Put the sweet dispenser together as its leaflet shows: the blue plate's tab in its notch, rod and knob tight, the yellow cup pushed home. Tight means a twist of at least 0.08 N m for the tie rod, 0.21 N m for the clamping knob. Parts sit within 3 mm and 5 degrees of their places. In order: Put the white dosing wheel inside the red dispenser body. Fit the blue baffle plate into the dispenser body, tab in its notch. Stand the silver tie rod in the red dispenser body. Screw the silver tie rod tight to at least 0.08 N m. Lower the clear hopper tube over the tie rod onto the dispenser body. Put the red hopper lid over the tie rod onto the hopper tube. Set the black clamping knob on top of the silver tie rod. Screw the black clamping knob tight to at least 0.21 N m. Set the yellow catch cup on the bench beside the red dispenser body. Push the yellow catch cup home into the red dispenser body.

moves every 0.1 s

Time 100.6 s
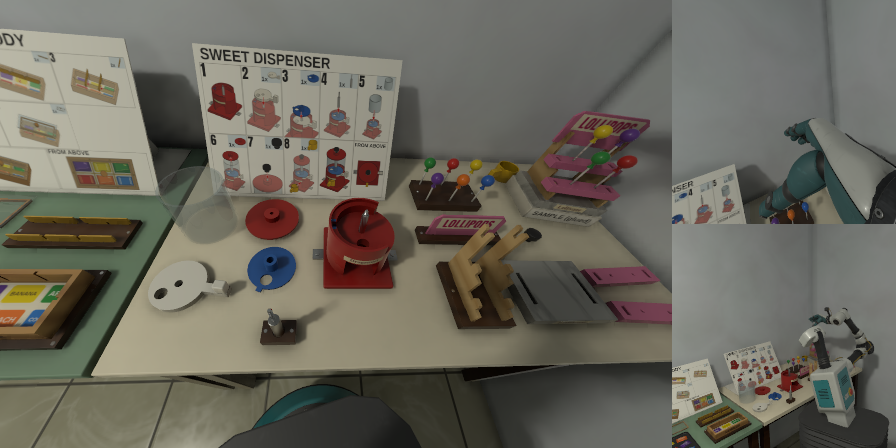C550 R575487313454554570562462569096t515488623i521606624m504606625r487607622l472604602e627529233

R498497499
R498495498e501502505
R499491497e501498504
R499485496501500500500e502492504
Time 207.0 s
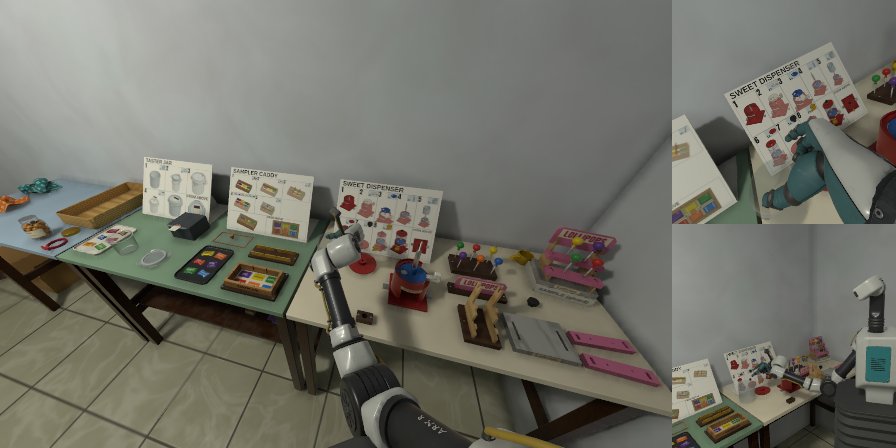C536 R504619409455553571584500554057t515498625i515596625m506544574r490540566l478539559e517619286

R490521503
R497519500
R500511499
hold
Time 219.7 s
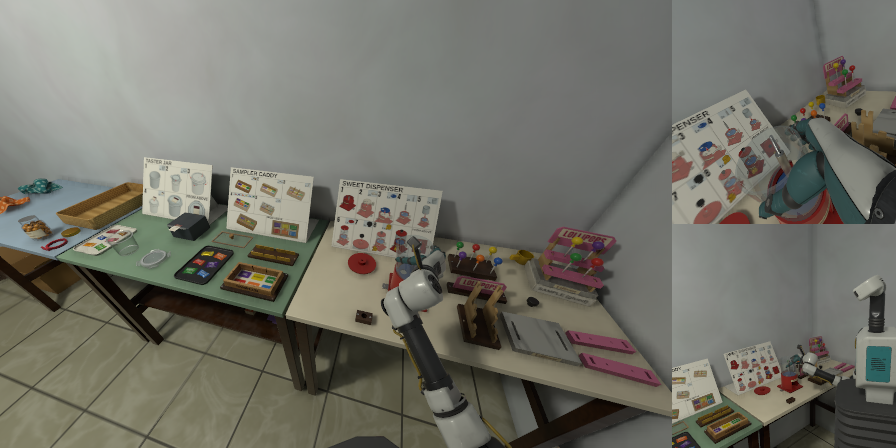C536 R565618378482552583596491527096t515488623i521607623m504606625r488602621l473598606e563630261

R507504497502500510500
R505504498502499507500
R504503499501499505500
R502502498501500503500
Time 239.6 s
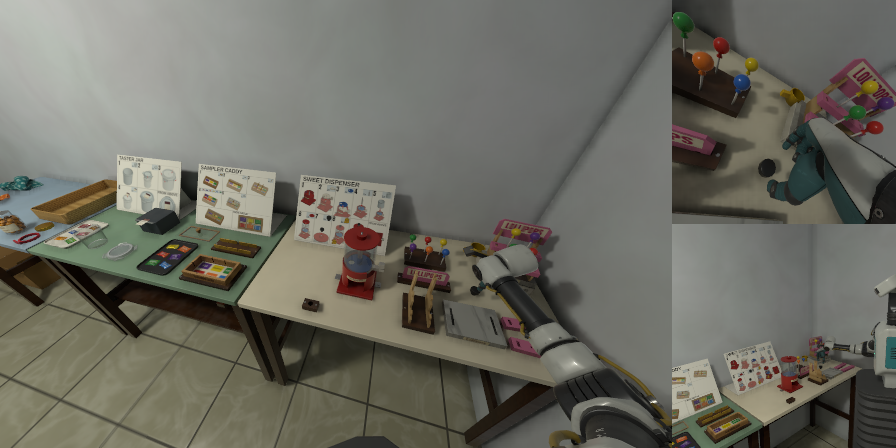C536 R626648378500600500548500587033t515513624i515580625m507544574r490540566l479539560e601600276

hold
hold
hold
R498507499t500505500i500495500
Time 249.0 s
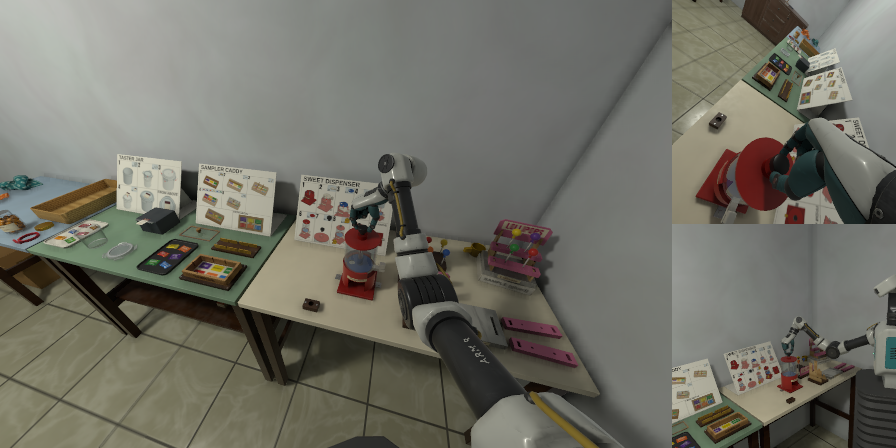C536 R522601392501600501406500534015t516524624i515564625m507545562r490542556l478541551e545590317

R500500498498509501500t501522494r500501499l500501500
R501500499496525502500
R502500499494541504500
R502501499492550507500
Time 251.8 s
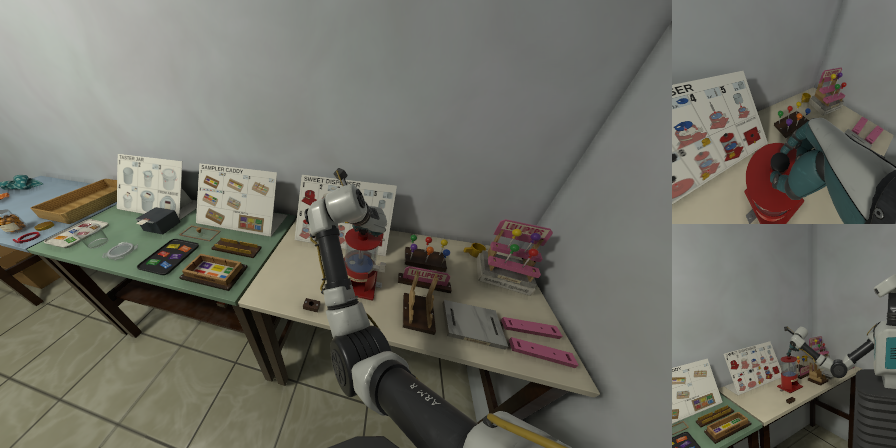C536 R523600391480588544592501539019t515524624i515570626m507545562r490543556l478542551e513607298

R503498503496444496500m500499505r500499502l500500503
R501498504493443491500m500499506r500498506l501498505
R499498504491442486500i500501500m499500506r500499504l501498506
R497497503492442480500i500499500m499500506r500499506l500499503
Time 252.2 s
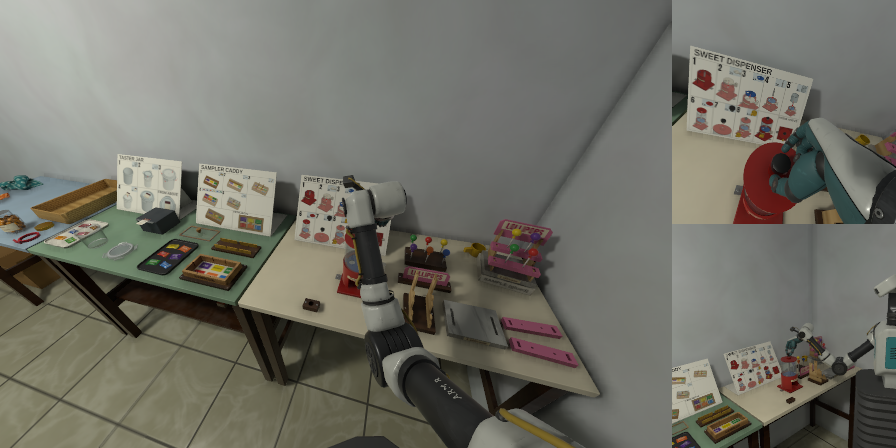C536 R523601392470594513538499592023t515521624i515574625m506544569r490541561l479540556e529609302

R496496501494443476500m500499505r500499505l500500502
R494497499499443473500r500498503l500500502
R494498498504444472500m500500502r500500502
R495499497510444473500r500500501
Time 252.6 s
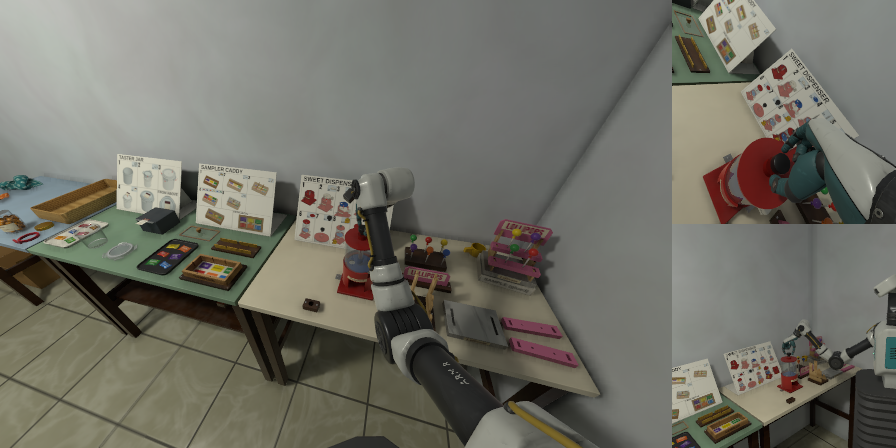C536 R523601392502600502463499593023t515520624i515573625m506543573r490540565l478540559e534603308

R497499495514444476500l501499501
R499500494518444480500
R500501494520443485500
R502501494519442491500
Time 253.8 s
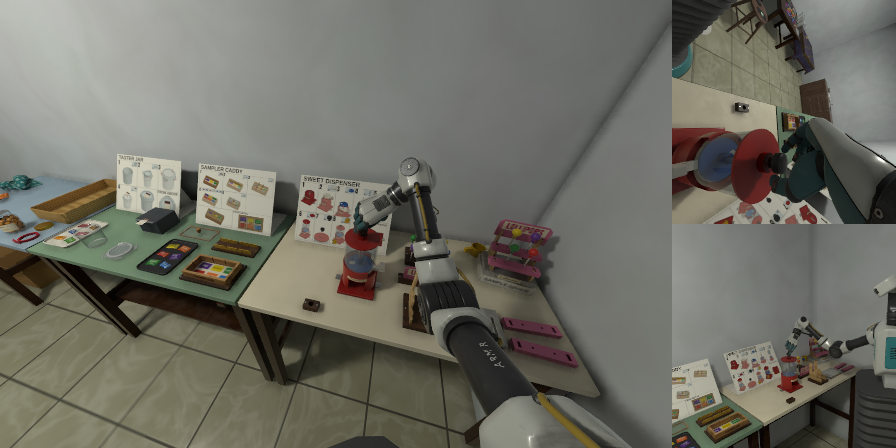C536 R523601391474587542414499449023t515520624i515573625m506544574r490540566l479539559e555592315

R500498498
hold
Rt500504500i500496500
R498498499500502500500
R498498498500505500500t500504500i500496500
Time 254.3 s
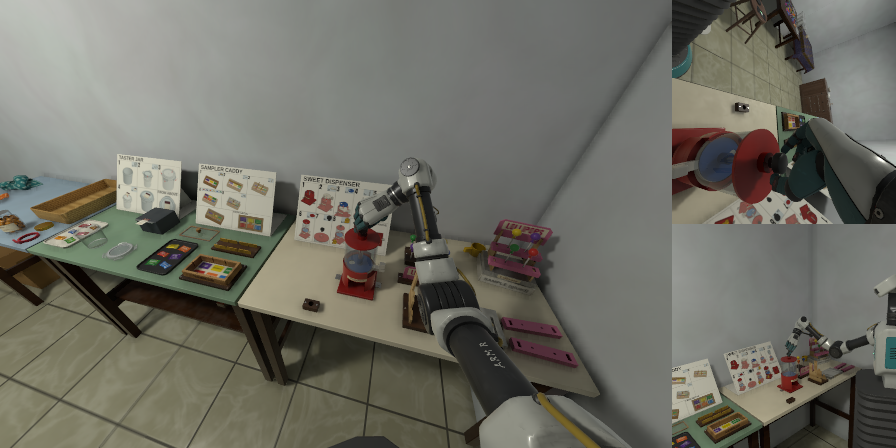C536 R523601391475587542413499450019t515523624i515570625m506544574r490540566l479539559e555592315

R498498497501511500500t500503500i500496500
R498499497500519500500t500499500i500496500
R496498498498535499500i500496500
R494498499495550499500t501510498i501491498r500500499
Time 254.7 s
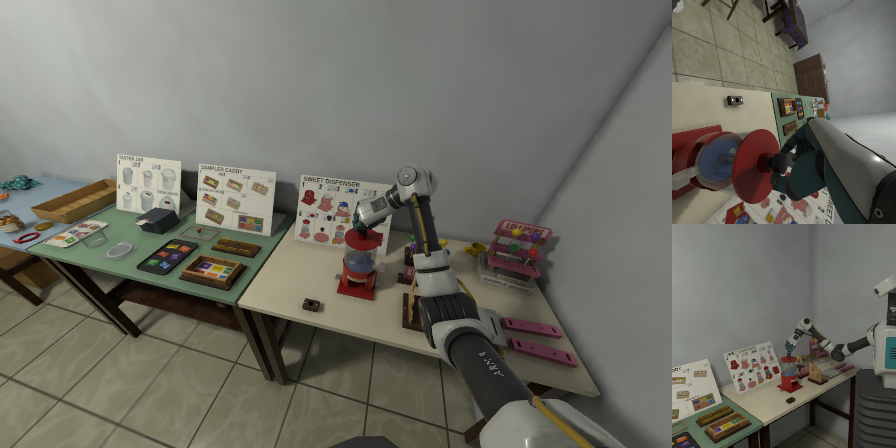C536 R523601391488588547403500475018t514523624i515568625m506544574r490540566l479539559e555599311

R494497500491558500500t503527492i504475491m500500497r500500497l500500498
R495497502486561503500t505540483i507463481
R497497504482560508500t506540482i507462480m500500497r500500497l501500497
R499496504480559513500m500500497r500500497
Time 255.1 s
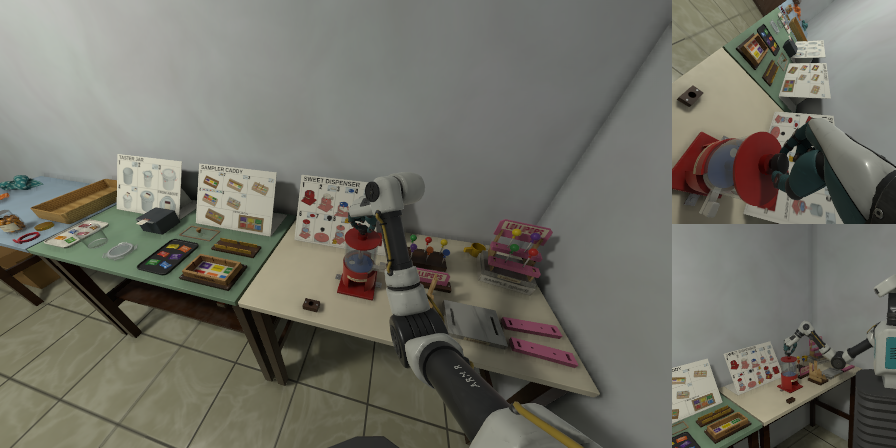C536 R523601391515595527415499552013t514527624i516565625m506544571r490540563l479539557e540605308

R502497503481557519500t506538483i506464482m500500497r500500497l501501498
R503497502484557523500t506535486i505466485m500500497r500500497l500500498
R504498500489557526500t507531488i504470487m500500497r500500497l500500498
R505499499494557528500t507527490i504473489m500500497l500500498
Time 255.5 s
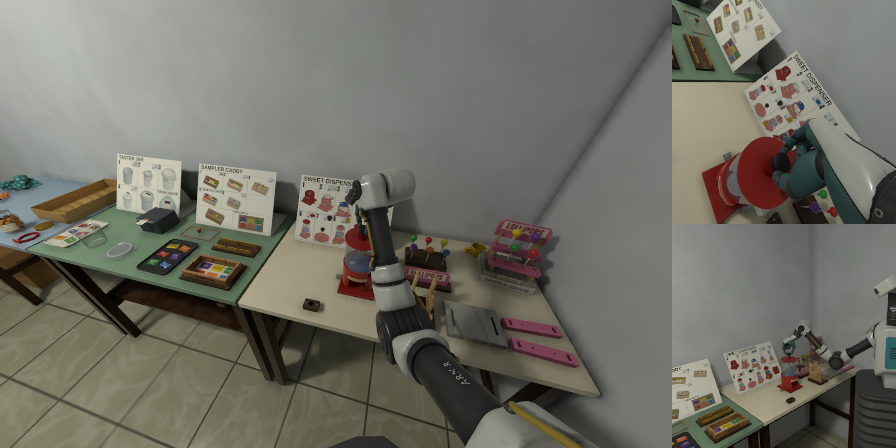C536 R523601392495600500476499597013t512527624i517566625m506544567r491540560l479539554e535604308

R504499497500558528500t507524492i503476491m500500497r499501498l500501498
R502499495505558526500t507522493m500500497l500501498
R499499494509559521500t512530489i493469485m500501498
R499500494510561516500t512533486i499465482r500501499l500501499
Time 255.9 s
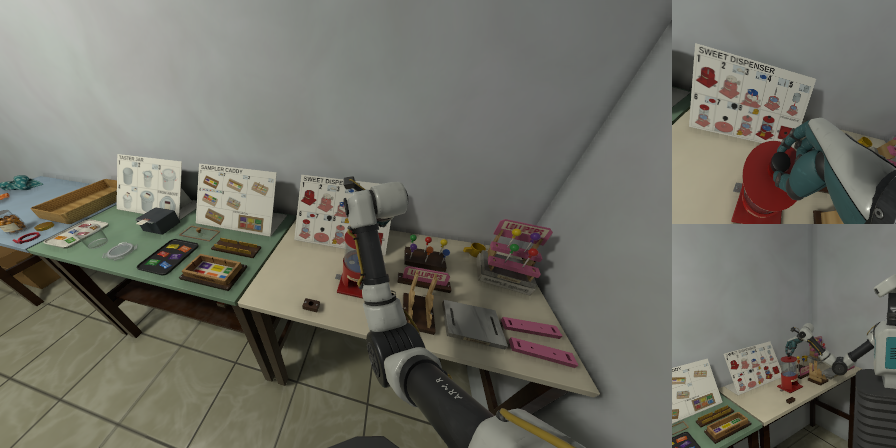C536 R523601391467592521553500585012t512528623i519566625m506544563r490541558l479541552e528610301

R497500494509560509500t510532488i502468486l500501499
R495499494506559504500t507528490i503473489r500501499
R493499496500554501500t506525492i503477492r500501499
R493499498496548500500t504522493i503480493r500501499
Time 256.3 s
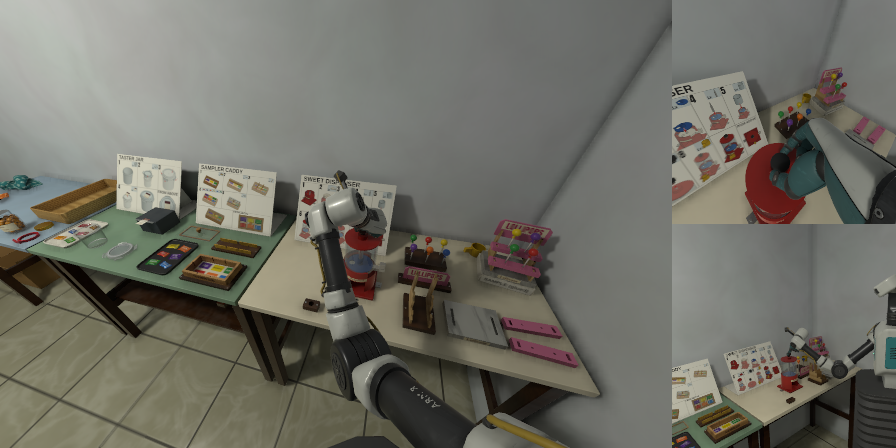C536 R524601391489587548598501522014t517526624i515566625m506545563r490542556l478541551e512606298

R494498499494541500500t504520494i503482494r500502499
R496498499496526500500t503518495i502483495
R498498498498511500500t503517495i503484495
Rt503519494i503481494
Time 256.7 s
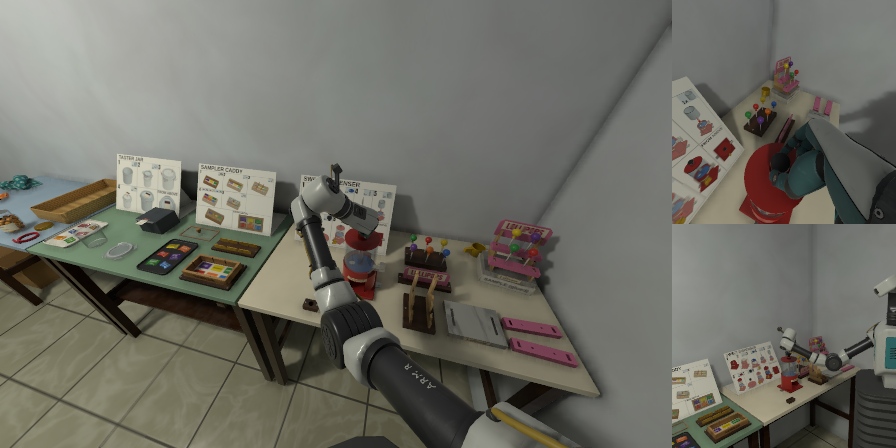C536 R523601391508589545599500483014t517526624i515566625m506545563r490543556l478542551e508596304

Rt502522493i503479493
Rt502524492i503477492
R499498498501492501500t501512497i502489497
R500498498503481501500t500499500i501500500
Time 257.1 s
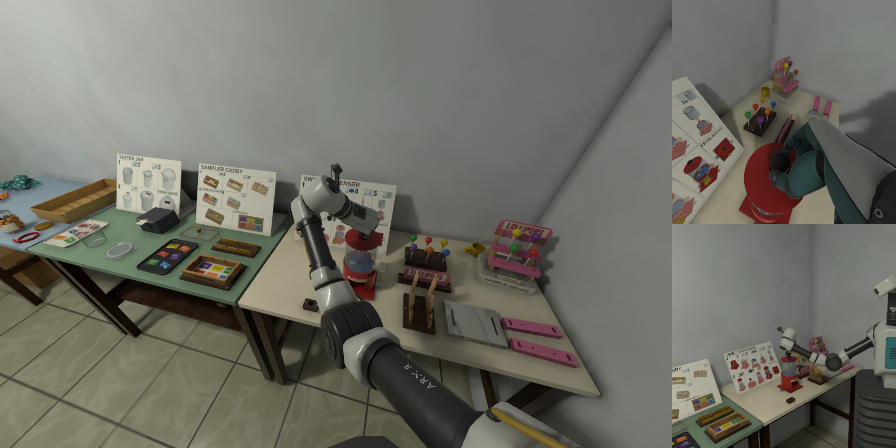C536 R523601391508589544599500483014t517527624i515566625m506545563r490543556l478542551e508597304

R501498498504466501500t500497500i500502500
R503499499503453501500t500495500i500504500
R505499500501446500500
R504498502497444497500
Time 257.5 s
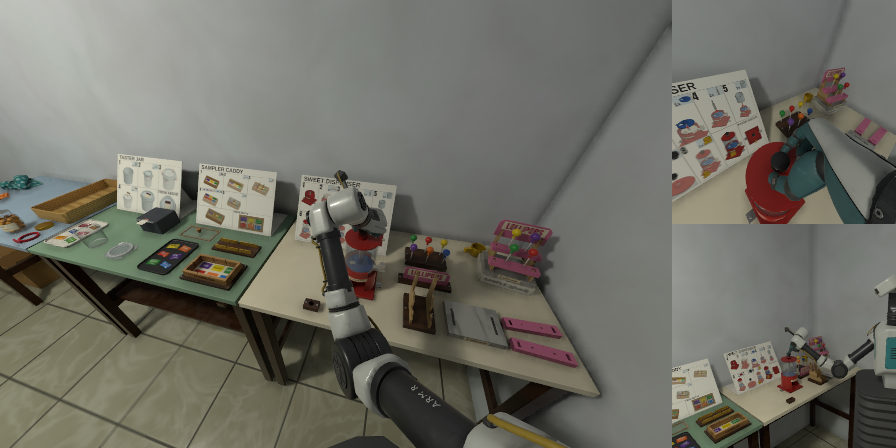C536 R523601391483587546595501532020t517523624i515571625m506545563r490543556l478542551e515609297

R502497503494443493500t500498500m500500502r500499501l500499501
R500496504491442488500t499499500i500501500m500499506r500499502l501498503
R498496503491443483500t498499500m500500506r500498506l501498505
R496496503493442478500t498500500m500500506r500499504l500499503
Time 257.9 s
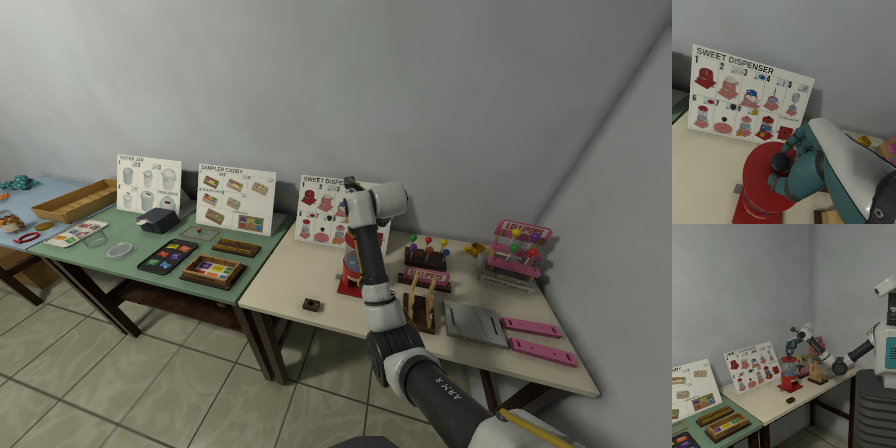C536 R523601392470595512536499593022t517521624i515572625m506544568r490542559l479540554e531609303

R494497501497443474500m500500505r500499506l500500502
R494497499502444472500m500499504r500499505l500500502
R495498497507445472500m500500502r500498503
R496499495513445474500m500500502r500500502l500500502
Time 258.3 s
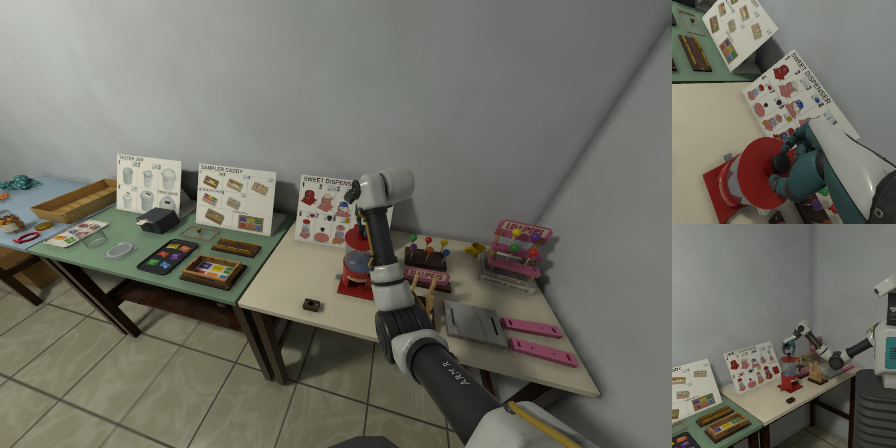C536 R523601392503600502461500592022t515521624i515573625m506543573r490540565l478539557e534603308

R497499494517444478500l500500502
R499500494519443483500
R502500494519442488500
R503500495517442494500l501500501
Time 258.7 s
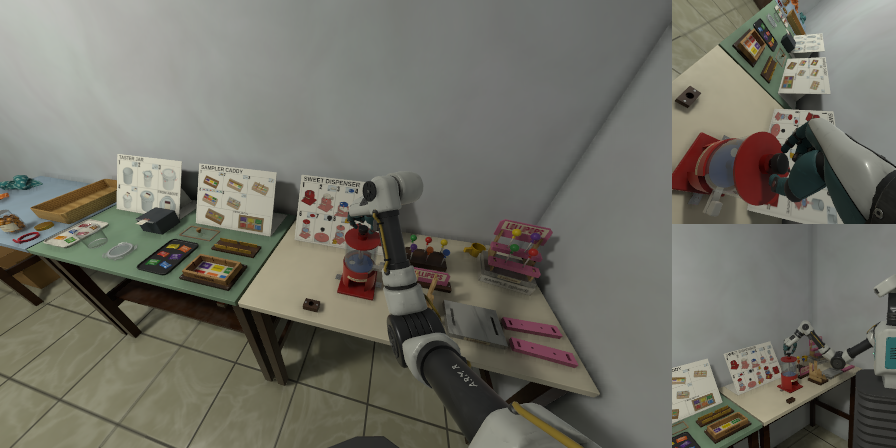C536 R523601391516594530412500547022t515521624i515573625m506544574r490541566l478539559e543605307

R504500496513442498500
R505500498507445501500
R505498500503447501500
R502497500501462501500
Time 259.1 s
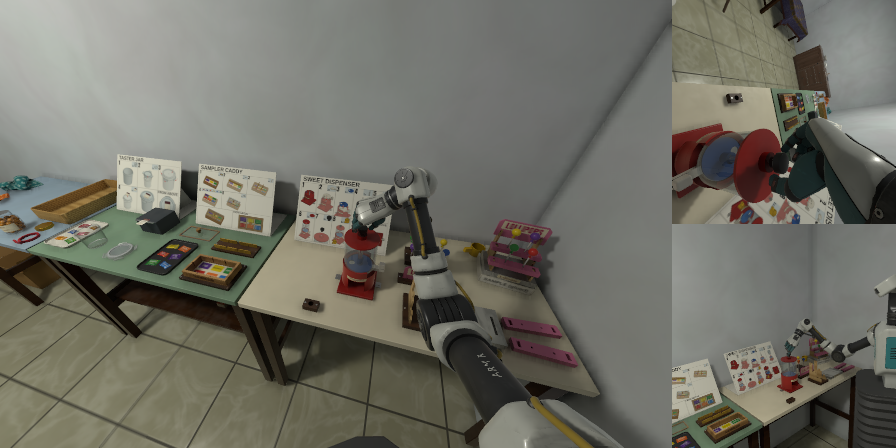C536 R523602391487588547404501473022t515521624i515573625m506544574r490541566l479539559e555596313

R499497499500481501500
hold
hold
hold
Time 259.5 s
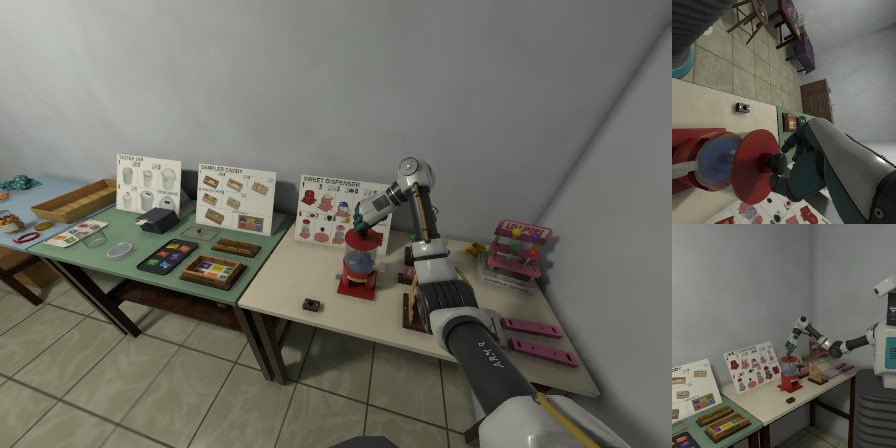C536 R523601391475587542414500449022t515521624i515573625m506544574r490541566l479539559e554592315

hold
R500499499
hold
R500499499
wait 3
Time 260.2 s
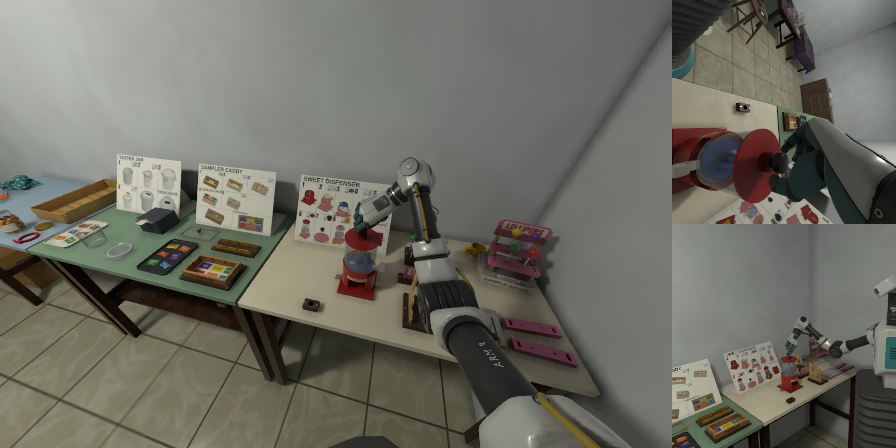C536 R523602391475587542414500449022t515521624i515573625m506544574r490541566l479539559e554592315

R499498498500502500500t500505500i500496500
R498498498501505500500
R498498497501510500500i500496500
R498499497501517500500t500504500i500496500
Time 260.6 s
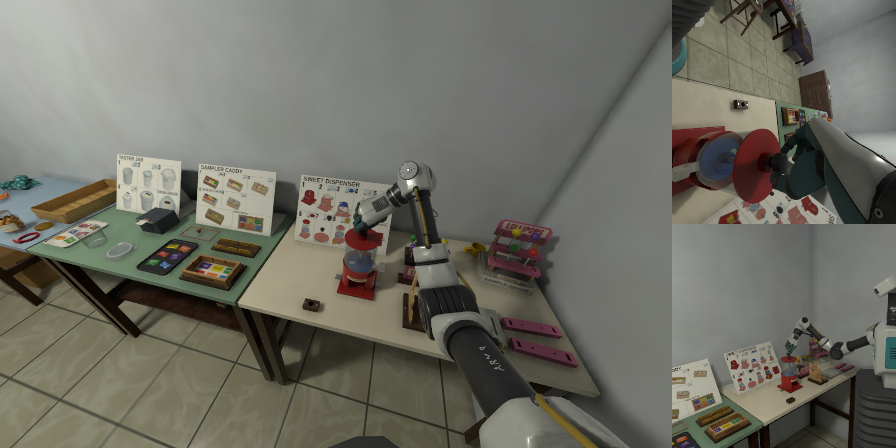C536 R523601391479587545409500458017t515525624i515569625m507544574r490541566l479539559e555594314

R496499498499533500500t500499500i500496500
R494498499496549499500t501507498i501493498m500500499
R494497500491559501500t502523493i503477492m500500497r500500497l500500498
R495496502486561503500t504537485i506464484
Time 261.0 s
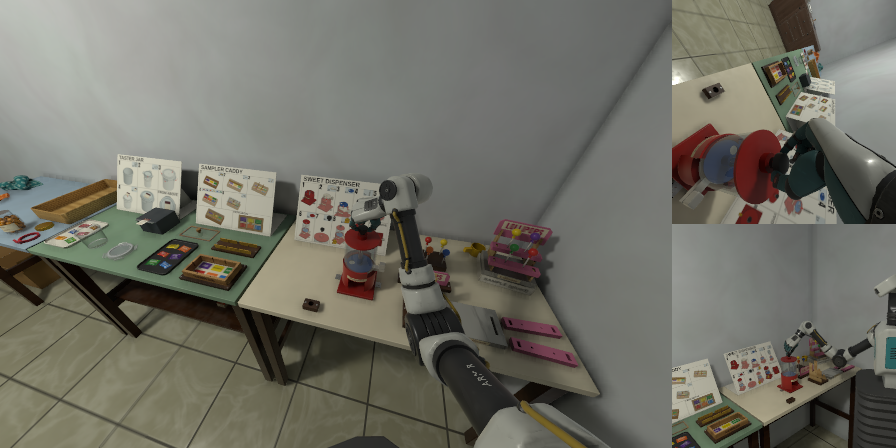C536 R523602391508591541402499522013t515527624i515567625m507544572r490541564l479539558e549604308

R497496503482561508500t505541481i507461480m500500497r500500497l501500497
R499496504480560512500m500500497r500500497
R501496503482557518500t505539482i506463482m500500497l501500498
R503496502484557523500t505536485i505465484m500500497r500500497l500500498
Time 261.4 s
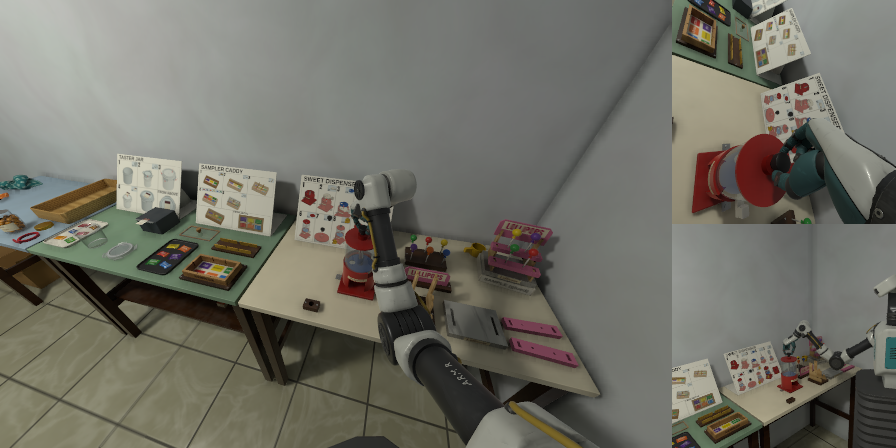C536 R523602391509599507448499585012t514528624i516567625m507544569r491540561l480539556e536604308

R504497501489557526500t506532487i505469487m500500497l500500498
R505498499493557528500t506529489i504471488m500500497r499500497l500500498
R505498497500557528500t505526491i504474491m500500497l500501498
R504499495504558526500t503524492i504477492m500500497r500501498l500501498
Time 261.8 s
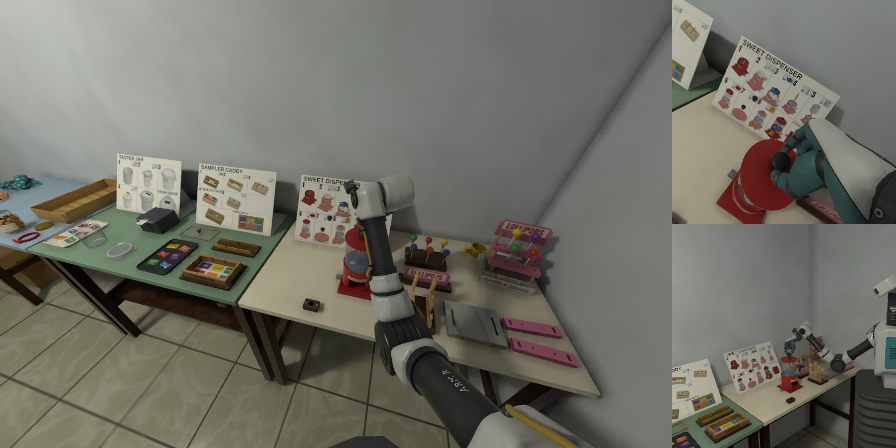C536 R524602391478597504513499599013t515527624i515567625m507544565r490540559l479540553e534607305

R501499494508560521500t503522493i504478493m500501498r500501498
R499500493510561516500t502521493i503479493m500501498l500501499
R497499493509560509500t502520494i503480494r500501499l500501499
R496499495506559504500t503521493i503478493
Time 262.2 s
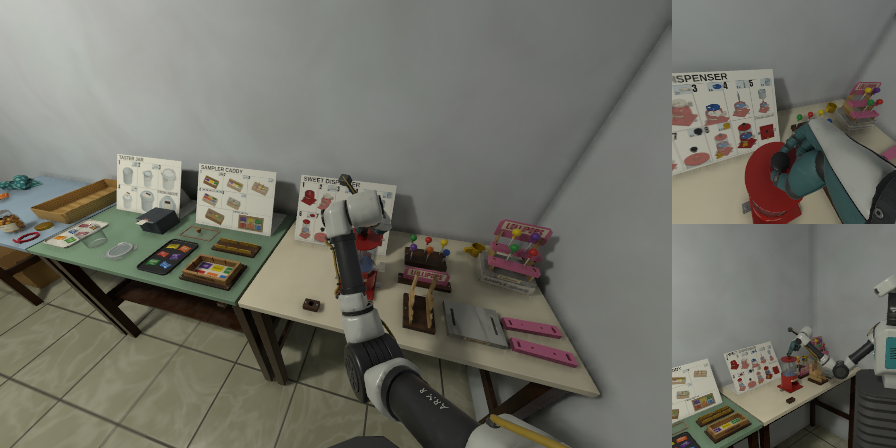C536 R524602391476588541587501550014t515527624i516567625m507545563r490542557l478541551e519611297

R495498497501554501500t503523493i503476492r500501499l500501499
R495498498497550500500t503524492i503476491r499501499
R496498499495543499500i503475491r499501499
R497497499496528499500i503476491
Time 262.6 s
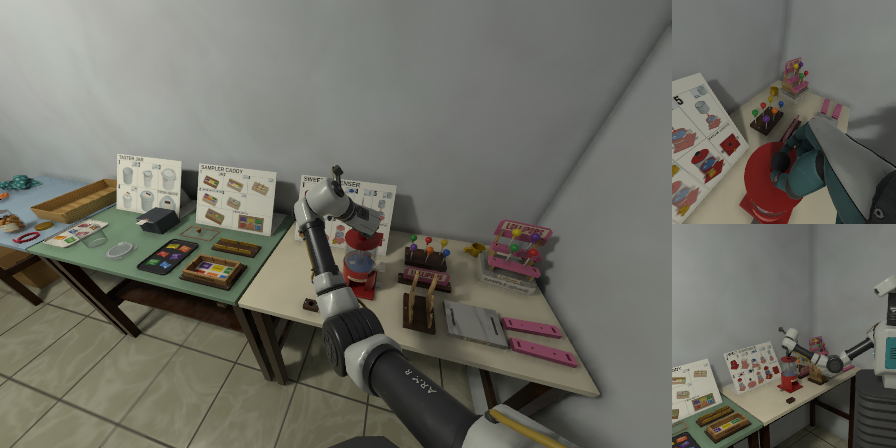C536 R523602391505589544599500488014t515527624i515567625m507545563r490543556l478542551e509599303

hold
hold
hold
R500497497503488500500t501513497i502488497
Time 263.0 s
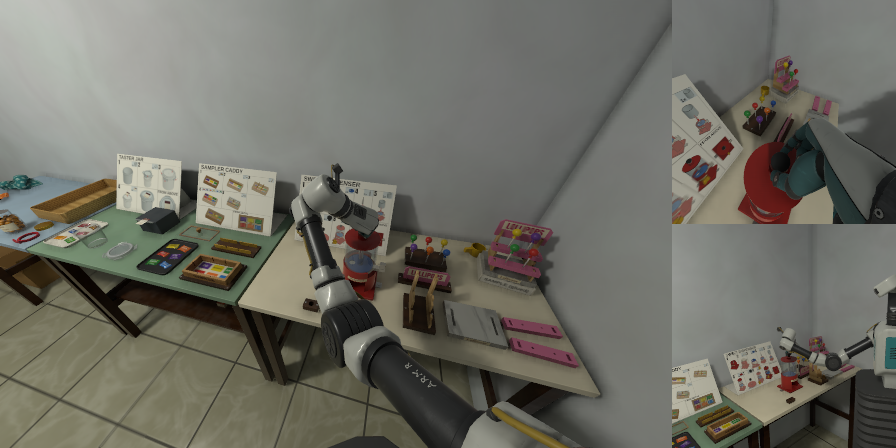C536 R523602391507590543599500484014t516527624i515567625m507545562r490543556l478542551e508596305

R501497497505475500500t499500500i500500501
R503498497505460501500t500498500i500502500
R504498499503450501500t500496500i500504500
R505498501500445499500t499496499i500503499
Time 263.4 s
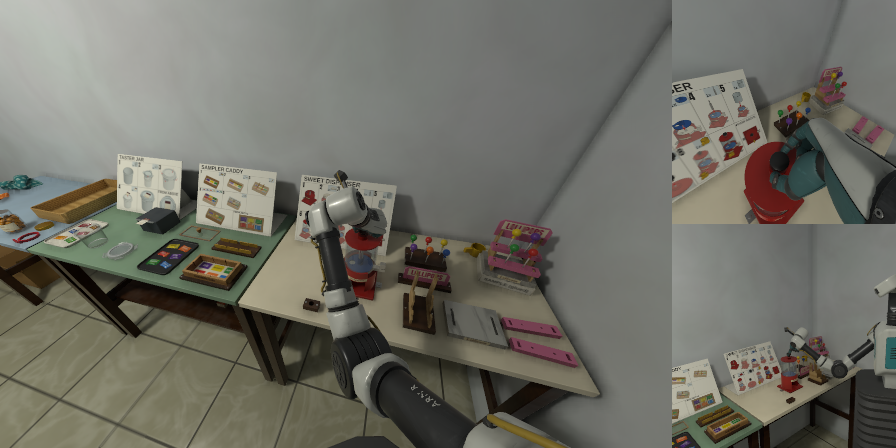C536 R524602391480588544592501539019t516524624i515571625m507545562r490543556l478542551e513608298

R503497503496444496500t500497500
R501497504492443491500t500497500m500499504r500499504l500498503
R499496504491442486500m500499506l500499503
R497496503492442481500t500499500m500500507r500498507l501498506
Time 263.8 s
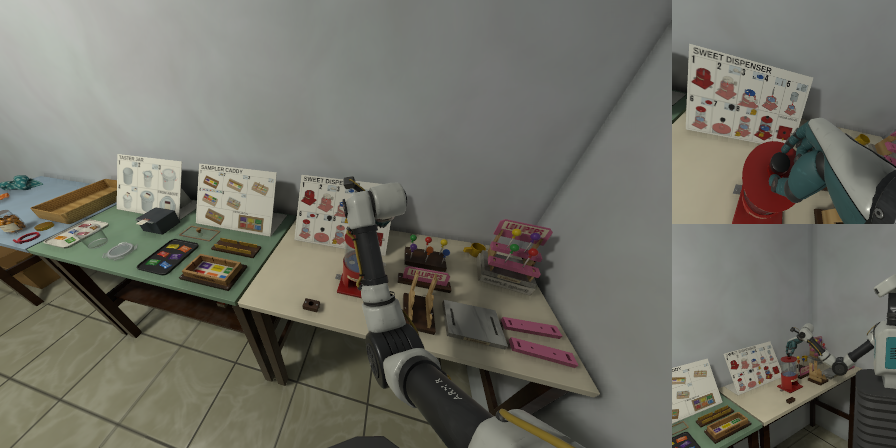C536 R524601392470594513538499592022t515520624i514572625m507544567r490541559l478541553e529610301

R495497501494443476500m500500506r500499504l501500503
R494497500499444473500m499500505r500500504l500500503
R494497498504444472500i501501500m499500502r500500502l500500502
R495498497510445473500m500500502r500500502
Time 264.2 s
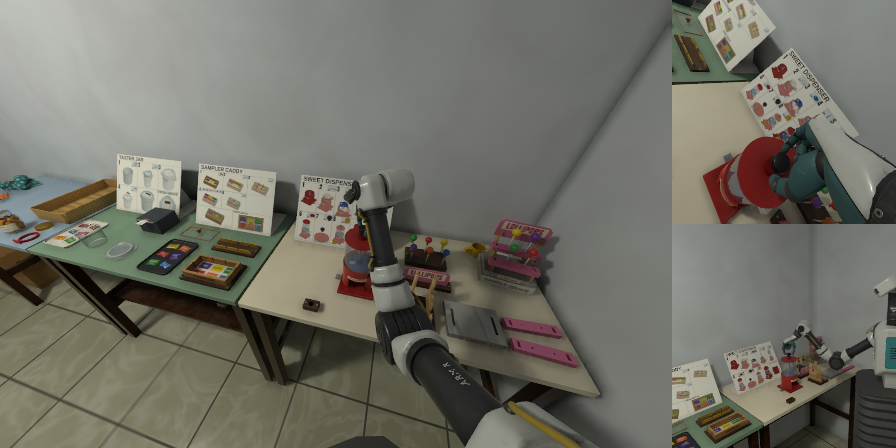C536 R523601391502600501463500593023t515520624i515573625m506544572r490541564l478540558e534603308

R496499495514444475500m500500502r500500502
R498499494518443480500r500500502l501500501
R500500494520443485500
R503500494519442491500l500499501
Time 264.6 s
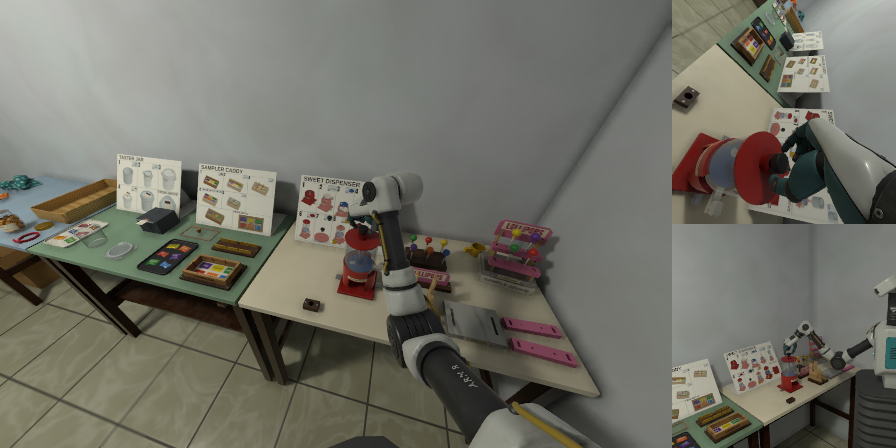C536 R523601391515593534408500540023t515520624i515573625m506543574r490541566l479540559e540605307

R504500495516442496500l500499501
R505500497511443499500
R504499499506445501500
R503498500502452501500
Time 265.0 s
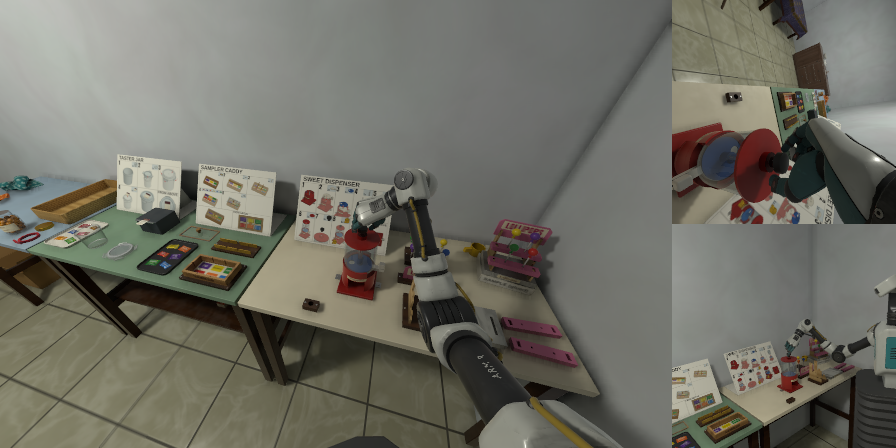C536 R523602391488587548403501474023t515520624i515573625m506543574r490541566l478539560e555599311

R501497500500470501500
hold
hold
R500498498500500500500
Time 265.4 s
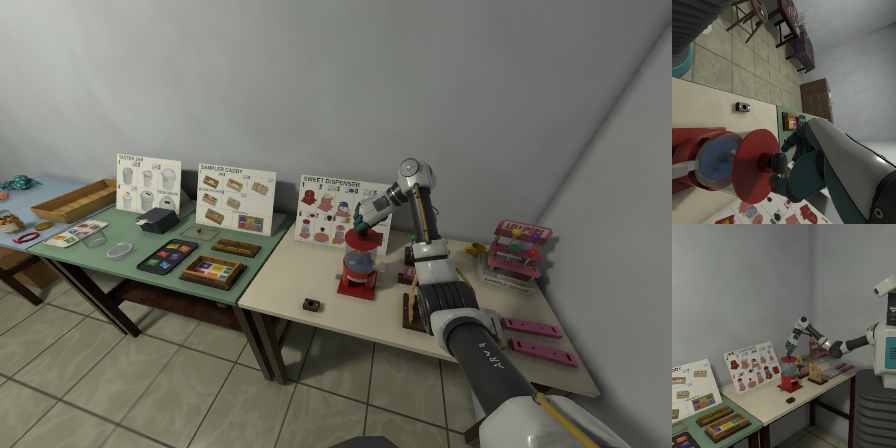C536 R523601391475587543414500450023t515520624i515573625m506543574r490541566l478539560e555592315

hold
hold
R500498499500501500500t500504500i500491500
R499498498500503500500
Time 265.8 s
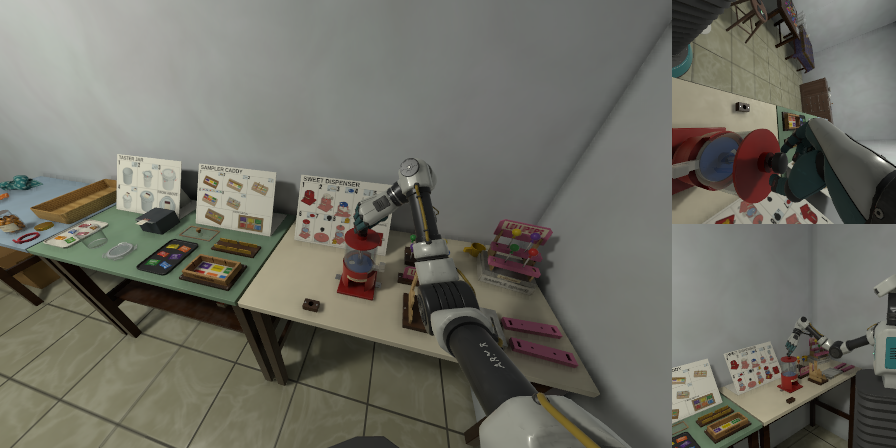C536 R523601391475587542414500450021t515521624i515572625m506543574r490541566l478539560e555592315

R499498498501508500500i500496500
R499499498501513500500t500503500i500502500
R498499498499527500500t500499500i500498500
R496499498497543499500t501516496i502481495m500500498r500500498l501500498
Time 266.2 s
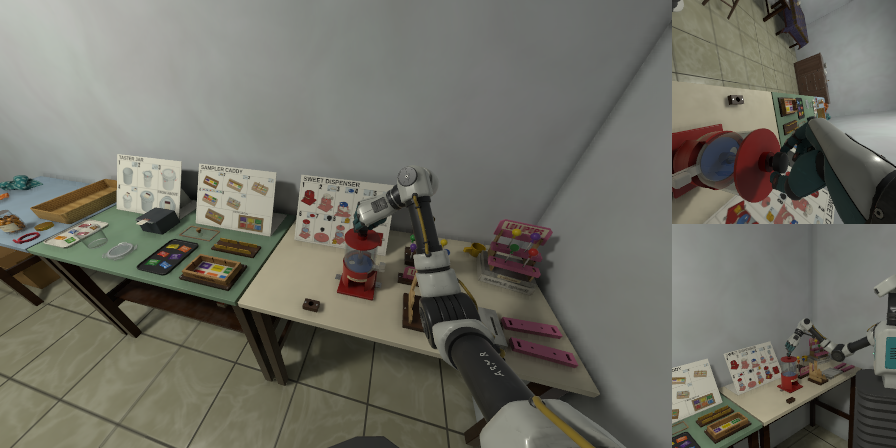C536 R523602391488587547403500475017t515525624i515569626m506544574r490541566l478539560e556597312

R494498499493555499500t503532488i505465486m500500497r500500497l501500497
R494497502488560501500t504539482i507458478m500500497
R496496504483561506500i507460479m500500497r500500497l501500497
R499496504481560510500i506461480m500500497r500500497
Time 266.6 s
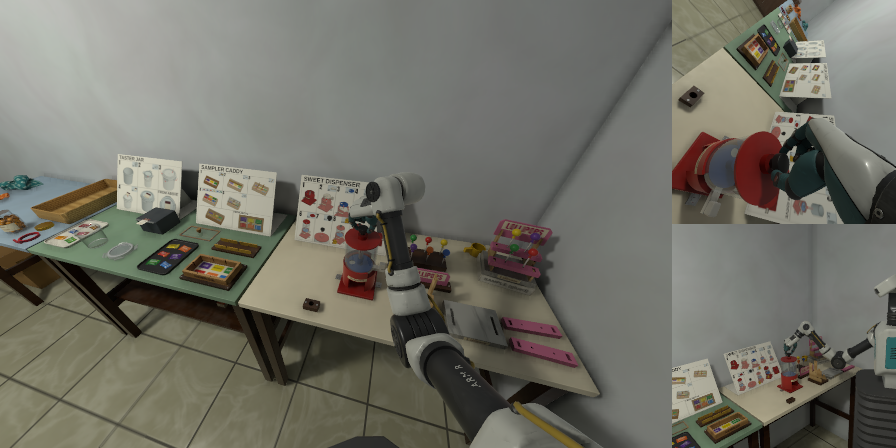C536 R523602391515595527415499552012t515527624i516566625m506544570r490540562l479539556e542605308

R502497504481558516500t505536484i506463482m500500497l501501498
R504497504483558521500t504532487i505466485m500500497r500500497l500500498
R506497502487558525500t504526491i504471489m500500497l500500498
R506498500491557527500t503522493i503475491m500500497r500501497l500500498
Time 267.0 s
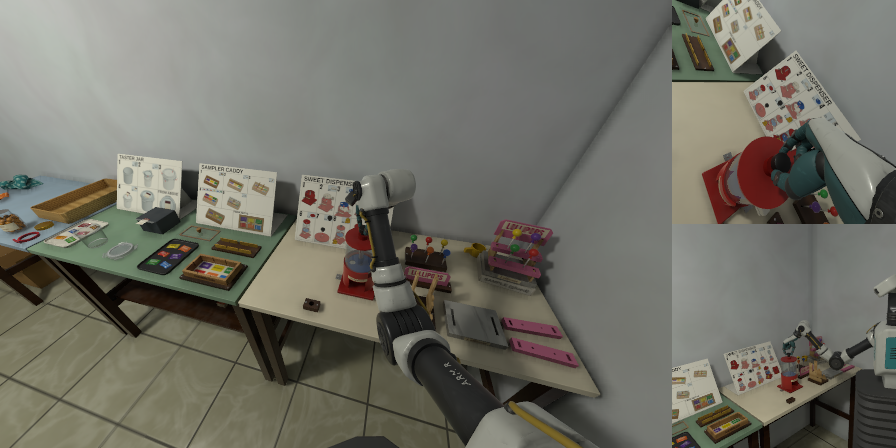C536 R523601392495600500477499597013t515527624i517566625m506544566r490540559l479539553e536604308

R506499498497557528500t503520494i503477492m500500497r500501497l500501498
R506499495503557526500t502518495i503479493
R504500493507559523500t501516495i503482494m500501498r500501498l500501499
R501500493510560518500i501482494l500501499
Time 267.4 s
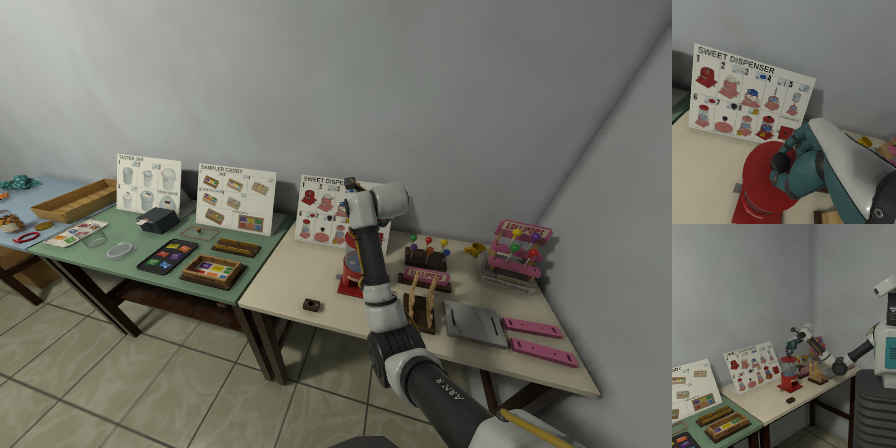C536 R524602391467592521553500585014t517527624i517566625m506544563r490541557l478541551e530610301

R499500493509560512500t501521493i502478492m500501499r500501499
R497499493507560506500t501525491i503474490r499502499l500501500
R496499495503557502500t502528490i504471489
R495499496498551500500i504471488
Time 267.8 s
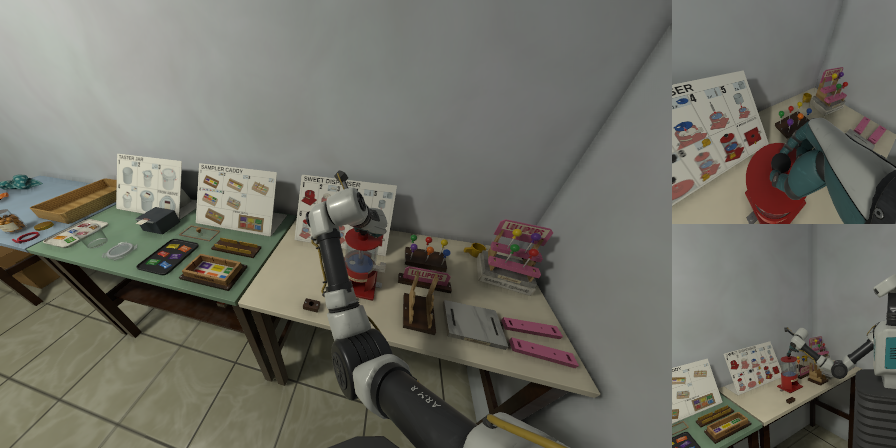C536 R524602391484587547595501531014t517526624i515566625m506545563r490543556l478542551e514608297

R495498497495547499500t501528490i505473489
R496498498495534499500t501526491i504474490
R498497499497518499500t501522493i499477491
R500498498t503526491i500473489
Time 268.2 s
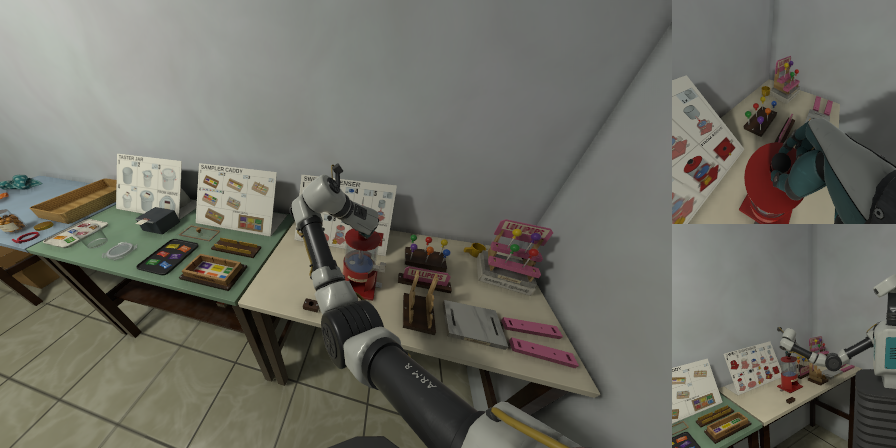C536 R523602391507589544599500484014t515527624i517566626m506545563r489543556l478542551e509596304

Rt503525492i503474490
Rt502524492i504476491
R499498497501497500500t501516496i503484495
R500498497503487500500t499505499i499495499
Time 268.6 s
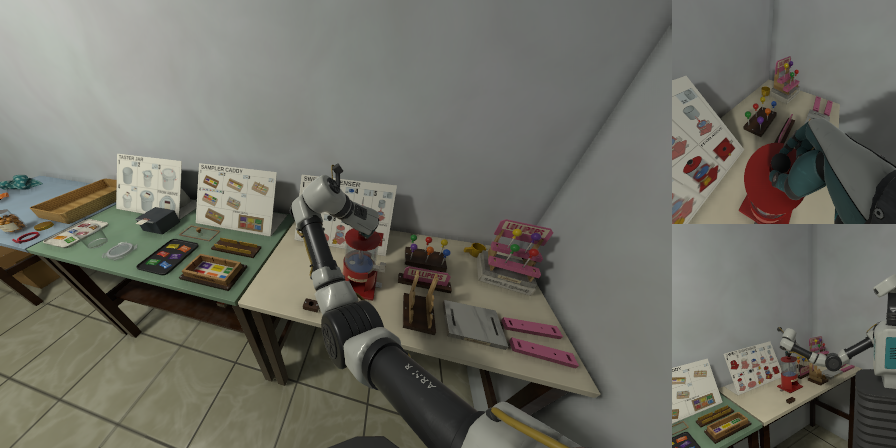C536 R524602391507589545599500485015t517526624i515566625m506545563r489543556l478542551e509596304

R501498497504474501500t499499500i500501500
R503498497504459501500t499497500i499503500
R504498498503449501500t499495500i500505500m500500501r500500501
R504498501499443499500t498495500i500505500m500499505l500500503
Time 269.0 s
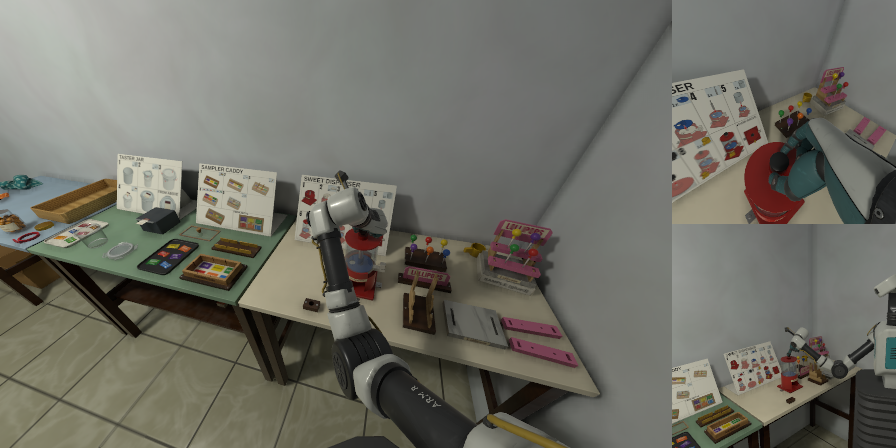C536 R524602391479587544591501540021t516522624i515570626m506545563r490543556l478542551e514608297

R503497503496443496500t499498500m500498507r500498506l501498505
R501497504492442490500t499500500m500498507r500499504l500499503
R499497504491442485500m500500506r500498506l501498505
R497496503492442480500r500499504
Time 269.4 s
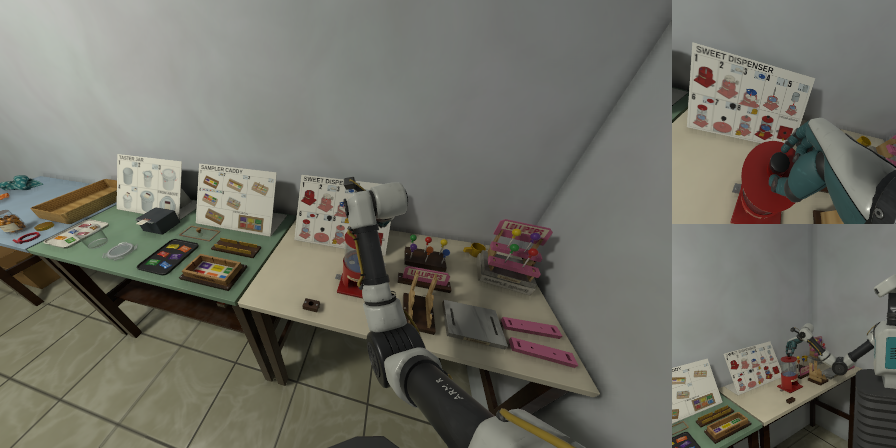C536 R524602392471595512536499593023t515521624i515573626m506543572r490541563l478539557e530610302

R495496501495443476500m500500502r500498503
R494496500500444473500m500500502r500500502l500500502
R494497498505444472500r500500502
R495498497510444473500
